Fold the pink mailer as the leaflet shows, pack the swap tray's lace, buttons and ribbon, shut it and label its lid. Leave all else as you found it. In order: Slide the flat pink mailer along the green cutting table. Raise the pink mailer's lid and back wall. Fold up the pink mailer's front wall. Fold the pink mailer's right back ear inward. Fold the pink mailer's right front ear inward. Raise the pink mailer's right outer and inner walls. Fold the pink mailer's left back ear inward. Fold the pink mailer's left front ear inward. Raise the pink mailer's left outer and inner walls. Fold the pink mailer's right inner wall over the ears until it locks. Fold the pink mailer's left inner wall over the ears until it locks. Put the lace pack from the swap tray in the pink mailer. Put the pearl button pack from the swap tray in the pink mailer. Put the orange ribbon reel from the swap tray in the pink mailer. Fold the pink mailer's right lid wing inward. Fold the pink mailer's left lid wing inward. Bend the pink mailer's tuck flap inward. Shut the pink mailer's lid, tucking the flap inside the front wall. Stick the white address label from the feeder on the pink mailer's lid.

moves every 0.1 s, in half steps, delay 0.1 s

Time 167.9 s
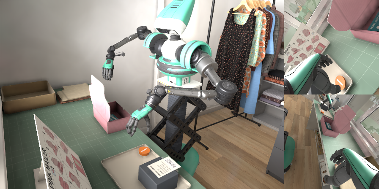C522 R443632651500600500487500401051t515514625i521580625m504580625r488580622l473582609e504555725 L505642476507599486597496523075t515498624i521408626m504408625r487408621l473410609e609594498

L519498472514538502500
L518496473515540504500
L518498473515540504500
L519498471513538503500
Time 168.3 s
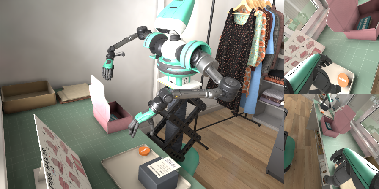C522 R443632651500600500488500401051t515514625i521580625m504580625r488580622l473582609e504555725 L509642471502600495600498496075t515498624i521408626m504408625r487408621l473410609e610592498

L516500475513536500500
L511500483508524499500
hold
L502498501500502500500
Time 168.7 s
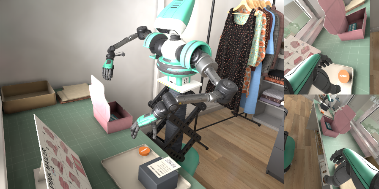C522 R443632651500600500488500401051t515514625i521580625m504580625r488580622l473582609e504555725 L511642467501600501598499479075t515498624i521408626m504408625r487408621l473410609e607594497

hold
L500500500
hold
hold
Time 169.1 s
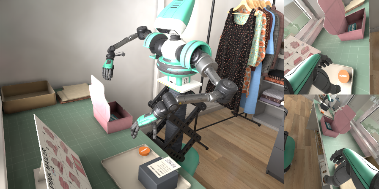C522 R443632651500600500487500401051t515514625i521580625m504580625r488580622l473582609e504555725 L511642467501600501598499478075t515498624i521408626m504408625r487408621l473410609e607594497

L502536504499498502500
L503574505
L503596505
L500588500
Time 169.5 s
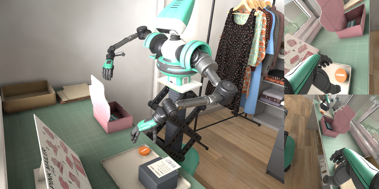C522 R443632651500600500487500401051t515514625i521580625m504580625r488580622l473582609e504555725 L511653468501600500598499479075t515498624i521408626m504408625r487408621l473410609e607598499

L500572500
L500552500
L500528503
hold
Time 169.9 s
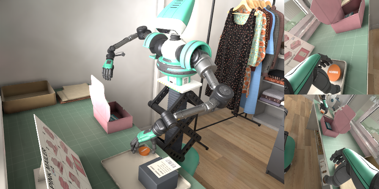C522 R443632651500600500487500401051t515514625i521580625m504580625r488580622l473582609e504555725 L511665468500600500598500479074t513498624i521408626m504408625r487408621l473410609e605603501

L502502501t502501500
hold
Lt503502500
Lt502495500i500504499m500506500r500507500l500505500
Lt502489500i500510499m500512500r500512500l500510500
Lt501488500i500512500m500512500r500513500l500511500
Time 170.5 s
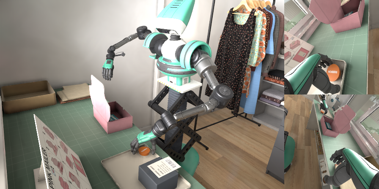C522 R443632651500600500487500401051t515514625i521580625m504580625r488580622l473582609e504555725 L511665468500600500598500479066t514494624i521413625m504413625r487414621l473416609e605603501

Lt501488500i500513500m500512500r500512500l499509500
Lt500489500i500510500m500510500r500505500
Lt500502500i500499500m500504500r500505500
Lt500496500i500501500m500499500r500502500
Lt501488499i500504500m501500500
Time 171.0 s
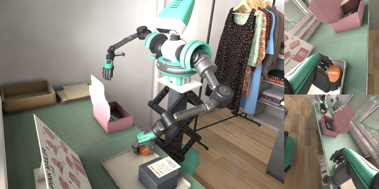C522 R443632651500600500488500401051t515514625i521580625m504580625r488580622l473582609e504555725 L511664468500600500598500479051t515488624i521421625m504422625r487426621l472425609e605603501

Lt501481497i500508499m500502499l500499500
Lt501482498i500509499m500504499
Lt501482498i499512499m500507499r500502500l500502500
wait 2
Li500512498
hold
L500498500
L500474500
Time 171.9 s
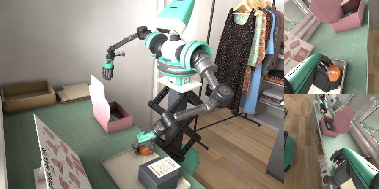C522 R443632651500600500487500401051t515514625i521580625m504580625r488580622l473582609e504555725 L511664468500600500598500479049t515486625i521422625m504423625r487428621l472427609e605603501

L500446500
L500416500
L499406502
L496412505502494501500
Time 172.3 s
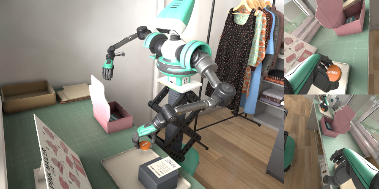C522 R443632651500600500487500401051t515514625i521580625m504580625r488580622l473582609e504555725 L511651468500600500598500479049t515486625i521422625m504423625r487428621l472427609e607597499

L492428509502486501500e515462489
L486458520500474500500
L481484526500466500500
L478500532500462500500
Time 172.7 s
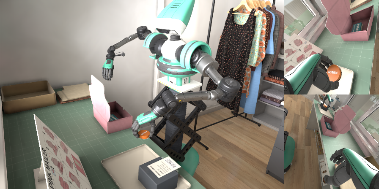C522 R443632651500600500488500401051t515514625i521580625m504580625r488580622l473582609e504555725 L509641471500600500600500495049t515486625i521422625m504423625r487428621l472427609e610591497

L478500532500462500500
L476500532502460501500
L476500532502460501500
L476500532502460501500
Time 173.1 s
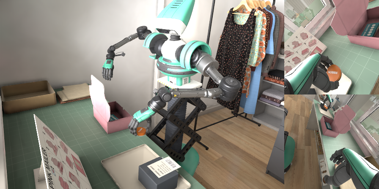C522 R443632651500600500487500401051t515514625i521580625m504580625r488580622l473582609e504555725 L504642478500600500598500522049t515486625i521422625m504423625r487428621l472427609e610592498

L476500532500460500500
L476502532500460500500
L475502536500464500500
L463500553500478500500
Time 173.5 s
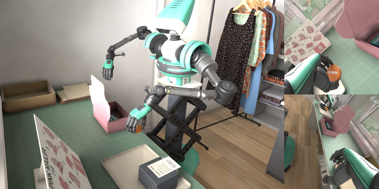C522 R443632651500600500488500401051t515514625i521580625m504580625r488580622l473582609e504555725 L499642484500600500588500547049t515486625i522422625m504423625r487428621l472427609e606598499

L449500575500494500500
L439500590500506500500
L437500596500512500500
L437500596500514500500
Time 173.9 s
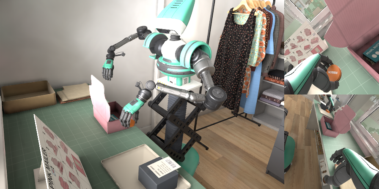C522 R443632651500600500488500401051t515514625i521580625m504580625r488580622l473582609e504555725 L488642500500600500588500547049t515486625i522422625m504423625r487428621l472427609e593608501

L437500596500512500500
L437500596500512500500
L438502597500512500500
L438502597500512500500t502481497
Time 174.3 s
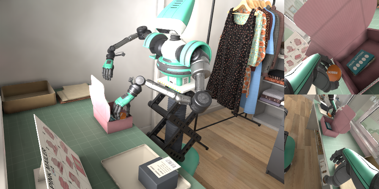C522 R443632651500600500488500401051t515514625i521580625m504580625r488580622l473582609e504555725 L477642517500600500592500540049t515486625i522422625m504423625r487428621l472427609e581614505

L437500596500512500500e422514533
L437498596500512500500e421508535
L438500594500512500500
L438504594502512501500
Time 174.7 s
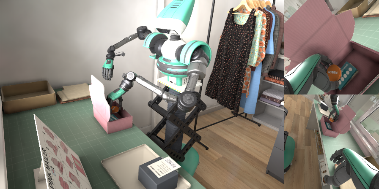C522 R443632651500600500487500401051t515514625i521580625m504580625r488580622l473582609e504555725 L464642536501600500594500533049t515486625i522422625m504423625r487428621l472427609e565617512

L441510591502510501500
L451538574
L463568553499502502500
L481590529
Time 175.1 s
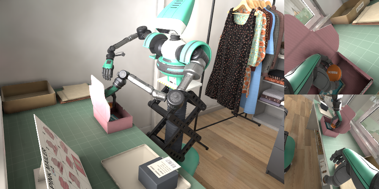C522 R443632651500600500488500401051t515514625i521580625m504580625r488580622l473582609e504555725 L453649554501600500596499527049t515486625i522422625m504423625r487428621l472427609e551620524

L494592510
L501576498502500501500
L503552497e512508502
L503524497
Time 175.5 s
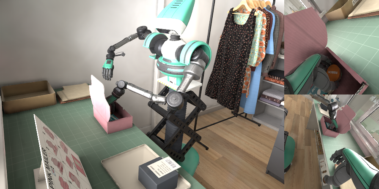C522 R443632651500600500488500401051t515514625i521580625m504580625r488580622l473582609e504555725 L452663555500600500596500527049t515486625i522422625m504423625r487428621l472427609e553623527

L501508498
hold
hold
L500500500
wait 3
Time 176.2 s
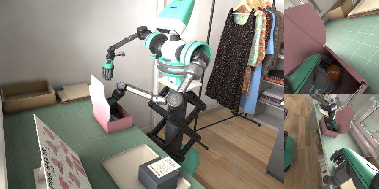C522 R443632651500600500488500401051t515514625i521580625m504580625r488580622l473582609e504555725 L452664555500600500596500527049t515486624i522422625m504423625r487428621l472427609e553623527

Lt502484498i499510499m501505499
Lt501494500i499504500m500502500
Lt500501500i500499500m500499500
Lr500499500l500499500
Lt500501500i500498500m500498500r500497500l500497500
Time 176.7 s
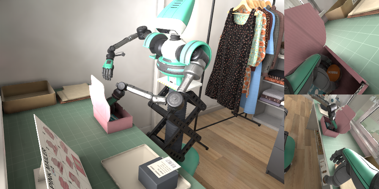C522 R443632651500600500487500401051t515514625i521580625m504580625r488580622l473582609e504555725 L452664555500600500596500527052t515488625i521420626m504422625r487428621l472427609e553623527

Lt500502500i500498500m500498500r500496500l500496500
Lt500504500i500496500m500495500r500494500l500494500
Lt500509500i500492500m500489500r500486500l500486499
Lt500509500i500494500m500488500
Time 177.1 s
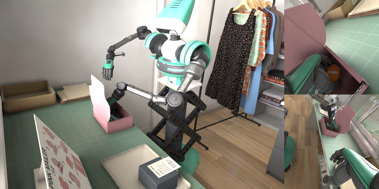C522 R443632651500600500487500401051t515514625i521580625m504580625r488580622l473582609e504555725 L452664555500600500596500527062t515492625i521415626m504416625r487419621l472417609e553623527

Lt500505500m500490500
Lt500499500
Lm500497499
hold
Lt499500500m500497500l500499500
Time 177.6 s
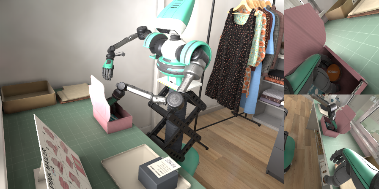C522 R443632651500600500487500401051t515514625i521580625m504580625r488580622l473582609e504555725 L452665555500600500596500527071t515496625i521412626m504407625r487412621l472410608e553623527

Lt500490500i499505500m500502500
Lt501481499i499509500m500506500
L500484500t502470496i499515499m500510500r500504500l501504501
L500444500t503461489i500522496m500516498r500508500l501509501
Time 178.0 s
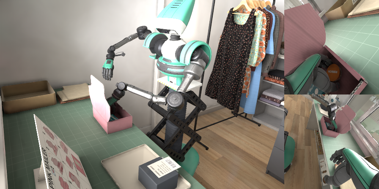C522 R443632651500600500487500401051t515514625i521580625m504580625r488580622l473582609e504555725 L452664555500600500596500527055t516484624i521418626m504411625r487412621l472409609e553623526

L503404500t503467490i500524496
L510384498t503466489i499531494m501513498r500509500l500509500
L518384500500498500500
L527384499501496498500t504466488e480468480
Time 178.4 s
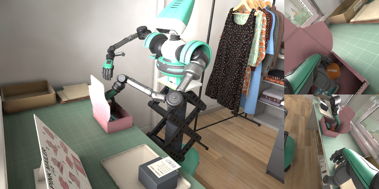C522 R443632651500600500488500401051t515514625i521580625m504580625r488580622l473582609e504555725 L453646555499600500596501527047t515480624i521417626m504418625r487422621l473421610e550619524

L530384499500496497500t504464488
L529384496498496499500
L518384494500496500500
L500386487501496498500
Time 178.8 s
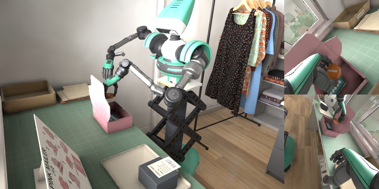C522 R443632651500600500487500401051t515514625i521580625m504580625r488580622l473582609e504555725 L458626554499600500595501530047t515481624i521417626m504419625r487425621l473423609e547614521

L483386480e448434493
L474386478501498498500e450414481
L471388475500496500500e458398475
L465398473e465404483
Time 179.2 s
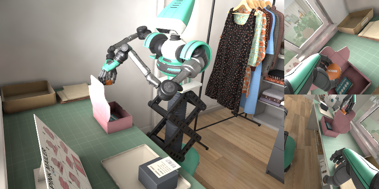C522 R443632651500600500487500401051t515514625i521580625m504580625r488580622l473582609e504555725 L456604551500600500595500532047t515481624i521417626m504419625r487425621l473423609e538602519

L452420464e473412488
L431456452500502500500e480424493
L426484448e488438495
L452498464e494466498
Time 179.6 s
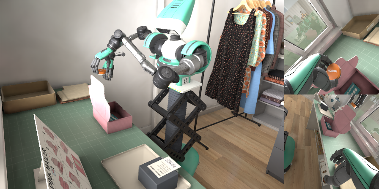C522 R443632651500600500488500401051t515514625i521580625m504580625r488580622l473582609e504555725 L444588542501600500595499532047t515481624i521417626m504419625r487425621l473423609e531580516

Le500490497
Lt505464487m500510498
hold
L503500503
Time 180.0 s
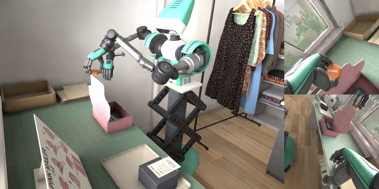C522 R443632651500600500488500401051t515514625i521580625m504580625r488580622l473582609e504555725 L440588540501600500595499532047t515481624i521417626m504419625r487425621l473423609e531579516

L529502522
L565504544500496500500
L577524552
L565552544
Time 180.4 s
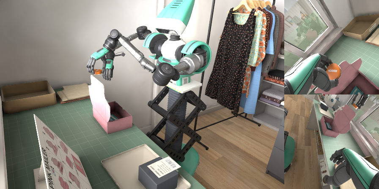C522 R442632651500600500487500401051t515514625i521580625m504580625r488580622l473582609e504555725 L448588545500600500594500534047t516480624i521417626m503419625r487425621l473423609e534583514

L542584533
L529604525501502498500e535554490
L522612521
L522612521500504500500
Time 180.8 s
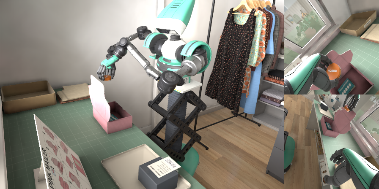C522 R443632651500600500488500401051t515514625i521580625m504580625r488580622l473582609e504555725 L456605551500600500594500533047t516480624i521417626m503419625r487425621l473423609e541594511

L511612518500504500500
L495610512500504500500
L478610507501506498500
L469610505e507532516
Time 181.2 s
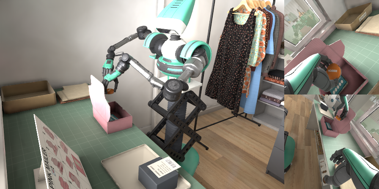C522 R443632651500600500487500401051t515514625i521580625m504580625r488580622l473582609e504555725 L457627555500600500595500531047t516480624i521417626m503419625r487425621l473423609e546604513

L472612502500504500500e507530516
L480612502e510532516
L490608499t502464488e514534517
L496600499e515532516
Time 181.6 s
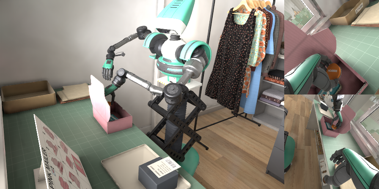C522 R443632651500600500487500401051t515514625i521580625m504580625r488580622l473582609e504555725 L452650555501600500596499528047t516480624i521417626m503419625r487425621l473423609e548610516

L498578499e512524513
L500556500
L498528499
hold
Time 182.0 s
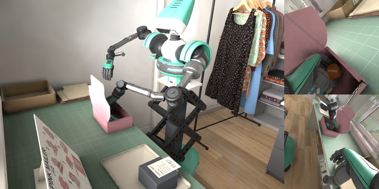C522 R443632651500600500488500401051t515514625i521580625m504580625r488580622l473582609e504555725 L452664555500600500596500528047t515480624i521417626m503419625r487425621l473423609e549614519

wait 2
Lt503469491i499525496m501509499
Lt501487497i500511499m501504499
Lt500501500i500499500m500499500
Lt500501500r500499500l500499500
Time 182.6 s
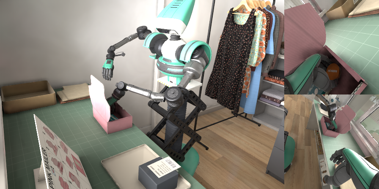C522 R443632651500600500488500401051t515514625i521580625m504580625r488580622l473582609e504555725 L452665555500600500596500528050t515482624i521416626m503418625r487425621l473423609e549614519

Lt500501500i500498500m500498500r500497500l500497500
Lt500502500i500498500m500498500r500496500l500496500
Lt500505500i500496500m500496500r500494500l500494500
Lt500516500i500490500m500490500r500489500l500490499
L503502500t500520500i500490500m500490501r500489500l500490499
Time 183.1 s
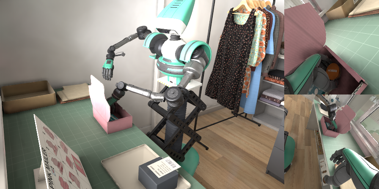C522 R443632651500600500488500401051t515514625i521580625m504580625r488580622l473582609e504555725 L452665555500600500596500528056t515484624i521411626m503414625r487419621l473417610e549614519

Lt500518499i500496499m501495500l500493499
Lt500508499i500501499
Lt500497500i500503500m501498500
Lt500494501i500504501
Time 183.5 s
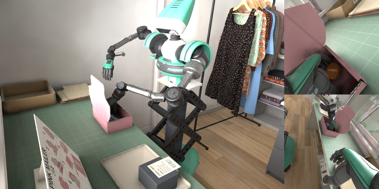C522 R443632651500600500488500401051t515514625i521580625m504580625r488580622l473582609e504555725 L452665555500600500596500528081t515503623i521406625m504408625r487410621l473408608e550614519

hold
Li500502500m500498501
Li500498499m500500501
L498494499t501492500i500502500m500502500
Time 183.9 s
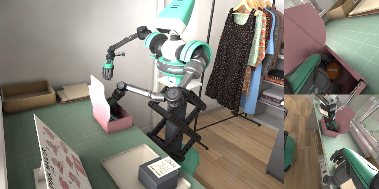C522 R443632651500600500487500401051t515514625i521580625m504580625r488580622l473582609e504555725 L452665555500600500596500528074t515498624i521409625m504408625r487410621l473408608e550614519

L496476499t501485500i500506501m500505500
L496452499t500501500i500501500m500501500
L498432499
L502422501
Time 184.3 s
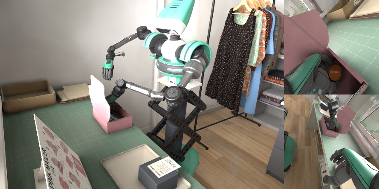C522 R443632651500600500487500401051t515514625i521580625m504580625r488580622l473582609e504555725 L451657555500600500596500528068t515494625i521410626m504410625r487410621l473408608e549612517

L503418503e486472486
L503428503
L503458500
L500486500
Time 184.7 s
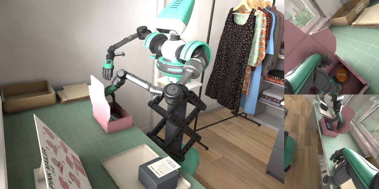C522 R443632651500600500487500401051t515514625i521580625m504580625r488580622l473582609e504555725 L452644555500600500596500528072t515496624i521410625m504409625r487410621l473408608e547608515

L500498500
hold
hold
hold
L511462499t500496500i500505500m500504500r500505500l500505501
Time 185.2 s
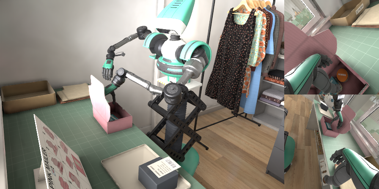C522 R443632651500600500488500401051t515514625i521580625m504580625r488580622l473582609e504555725 L452644555500600500596500528072t515496624i521410625m504409625r487410621l473408608e546607515

L524422497500498500500t500490500i500510500m500510500r500511500l500510501
L532396496500496500500t500489500i500512500m500512500r500513500l500511500
L532400496500494500500t500489500i500512500m500512500r500512500e494464482
L516400493t500490500i500512500m500512500r500511500l499508499
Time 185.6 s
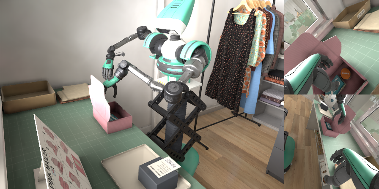C522 R443632651500600500488500401051t515514625i521580625m504580625r488580622l473582609e504555725 L457627555500600500595500531048t515485625i521423625m504422625r487423621l473421609e546603512

L500398487498496499500t500490500i500505500m500505500r500505500l499504500
L489398482t500497500i500505500m500505500r500504500l500505500
L481398482501498498500t500496500m500503500l500504500
L478400479501498498500t500497499m500502499l500503500
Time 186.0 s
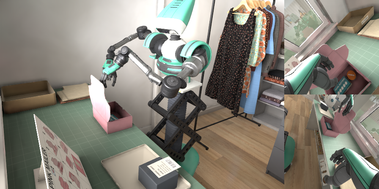C522 R443632651500600500487500401051t515514625i521580625m504580625r488580622l473582609e503555725 L456607551500600500595500533032t515477625i521431625m504430625r487430621l472428609e541594512

L476402479500496500500t501487497i500507499m500504499
L468416473t500497500i500502500m500501500
L456434468t500493499i500504499m500502500
L438462455500502500500t499505501i500496500m500499500e477458512
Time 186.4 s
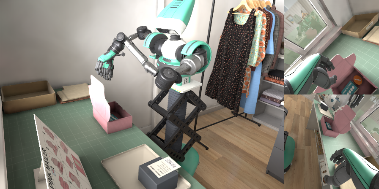C522 R443632651500600500488500401051t515514625i521580625m504580625r488580622l473582609e503555725 L449590546500600500594500534021t515470624i521435625m504433625r487431621l472429609e534583514

L429484450e480468514
L450498463e487480510
L479500485
hold
